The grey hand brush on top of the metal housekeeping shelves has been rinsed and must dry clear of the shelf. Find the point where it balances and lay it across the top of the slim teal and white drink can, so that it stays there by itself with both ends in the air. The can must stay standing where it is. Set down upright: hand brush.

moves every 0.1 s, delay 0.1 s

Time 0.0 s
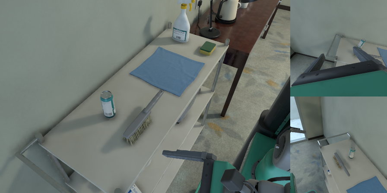C547 R503622299423550540526467591110e609581330

hold
R497501506502500499500
R493502517505501497500
R488505529509501495500
R483507538512500492500
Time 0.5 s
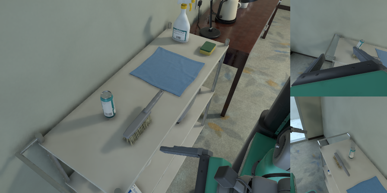C547 R501623304425550543526463589110e609581330

R481510544514499490500
R481513548515498488500
R484516550514497487500
R486516550513496487492
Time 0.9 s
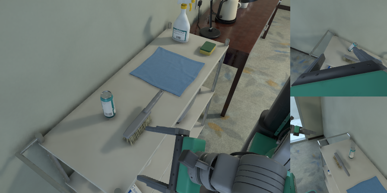C547 R494628322432552552517443580110e610580328

R489517550512495486500
R491520551511494485483
R494523552510494485500
R497524551509493485480
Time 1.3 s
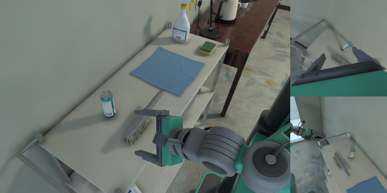C547 R490636343440557556498429571100e611580327

R501526551507492484500
R505526550506491484489
R509527549505490485500
R512528548503490485491
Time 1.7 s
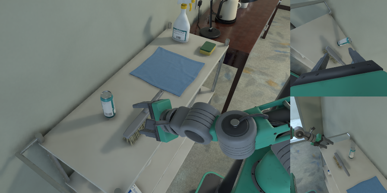C547 R491646363447564555474426562076e613580326

R516528546502489486500
R519528544501487487500
R522526542500486489500
R524523540499485492500
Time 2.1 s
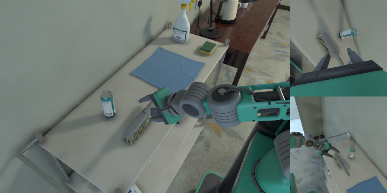C547 R498658382452573548451432554067e614580323

R524519536499486494500
R522512531499487497500
R517506523500489499500
R513501517501491501500
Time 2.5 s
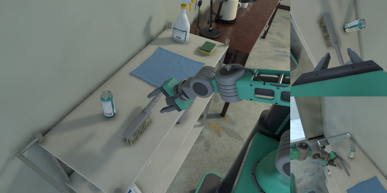C547 R507664396449577538436436544067e614580319

R509499511501494501500
hold
hold
hold
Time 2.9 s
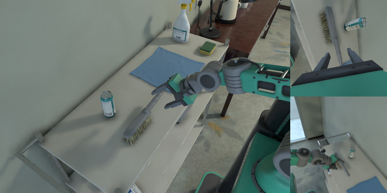C547 R511664399446576535434435538067e613581318

hold
R496508503e494497506
R492515506e488498512
R487522509499500500500e482500517
R485525510e480503518
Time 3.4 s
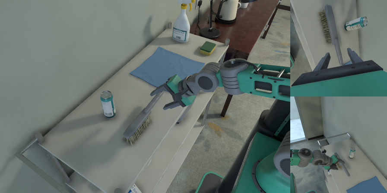C547 R509667400446576535434436539067e611580320

R485525509e479504519
R486522509500500501490e481503516
R488518508
R490515506501500501478
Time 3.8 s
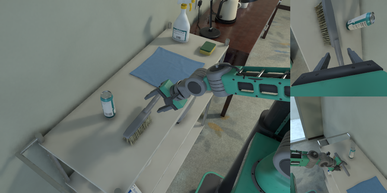C547 R503677404446577534434436539067e603581328

R492511504
R495507503
R497503502500500500500
hold
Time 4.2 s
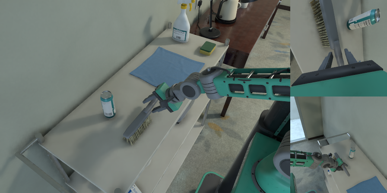C547 R500682406445576535434435539045e598582331

hold
R500500500500500500460
R500500500500500500460
R500500500500500500460
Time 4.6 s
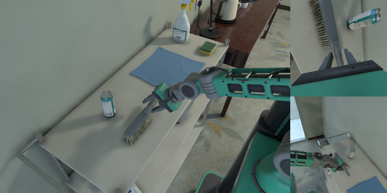C547 R499682407445576535434435539045e598582332

hold
R500500500500500500460
hold
hold
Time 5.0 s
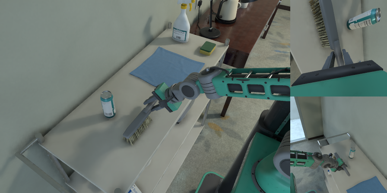C547 R499682407445576535434435539030e598582332

R500496500
R500492500
R500487500
R500486500
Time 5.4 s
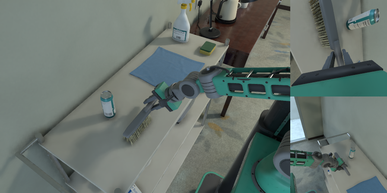C547 R499680407446576535434436539030e598582331

R500487500
R500491500
R500495499
R500498500499500501500
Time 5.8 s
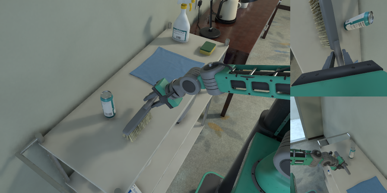C547 R500676407446576535434436539030e600581330

R500499500
R500499500
hold
hold
R500489500
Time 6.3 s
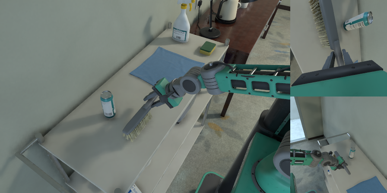C547 R500676407445576535434435539030e600581330

R499476500
R496461501
R493455503
R486450506
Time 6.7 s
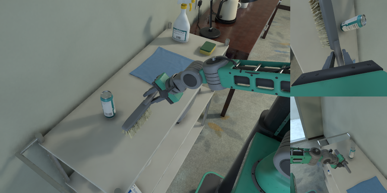C547 R499668407445576535434435539030e602580328

R480452509
R473457512499500501500
R469465514
R465474515
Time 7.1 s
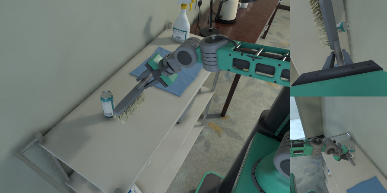C547 R492649410445577534434436539030e600577330

R465482515499500501500
R466490515
R469495514
R472502512500500502500
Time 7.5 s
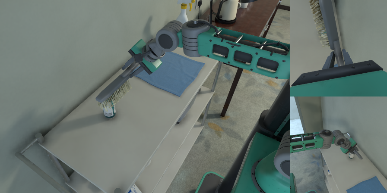C547 R478641417446577533434436540030e588578338

R476506511
R482510508
R487512506
R493513503
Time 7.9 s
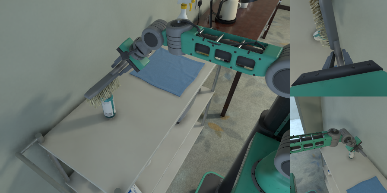C547 R468643422445577533435436540030e580582344

R497511502
R500509500
R500506500
hold
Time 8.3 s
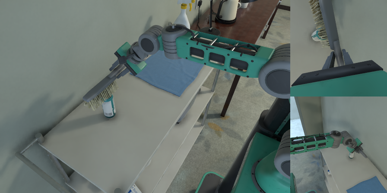C547 R465648423445576534435435540030e578584346

hold
hold
R501499499
R501500499
R500501499
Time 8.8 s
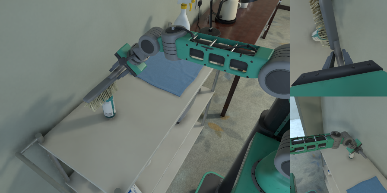C547 R466649423445576534435435540030e578584346

R500502500
R500502500
R500499500
R500499500
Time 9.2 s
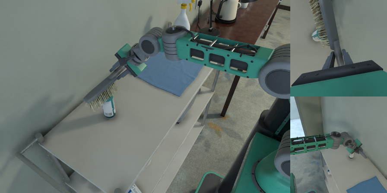C547 R466649423444576533435435540030e578584346

hold
hold
hold
hold
R500500500500500500522
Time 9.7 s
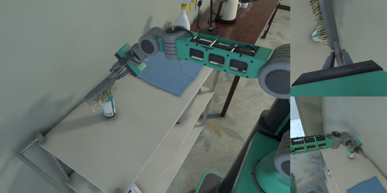C547 R465649423445576533435435540030e578584346

hold
hold
hold
hold
hold
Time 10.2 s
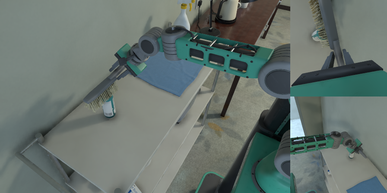C547 R465649423445576534435435540038e578584346

hold
hold
R502497498500500500518
R507491495
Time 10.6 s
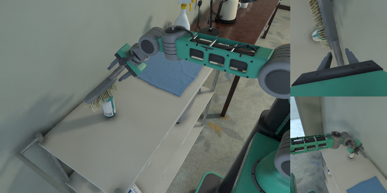C547 R465649423445576533435435540052e578584346

R514482492
R521474488
R525469485
R528468484
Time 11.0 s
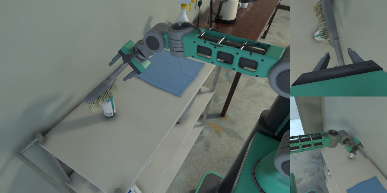C547 R470642420444576534435435540070e583580342

R527471485
R524476486
R519481488
R515486491
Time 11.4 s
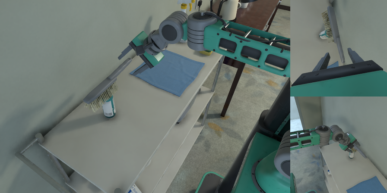C547 R481631413444576534436435540070e593576334

R510491494
R505496497
hold
hold
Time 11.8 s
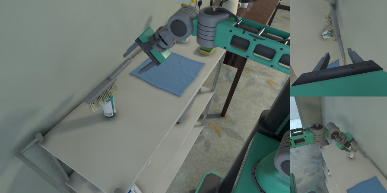C547 R486626410444576534435435540070e598575331

hold
hold
hold
hold
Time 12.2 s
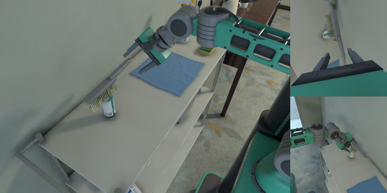C547 R486626410444576533435435540070e597575331

hold
hold
hold
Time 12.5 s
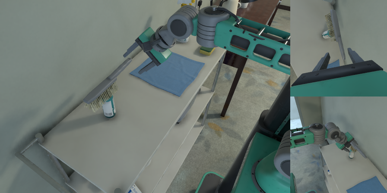C547 R486626410444576533435435540070e597575331

hold
hold
hold
hold
hold
hold
hold
hold
hold
R500499500
done
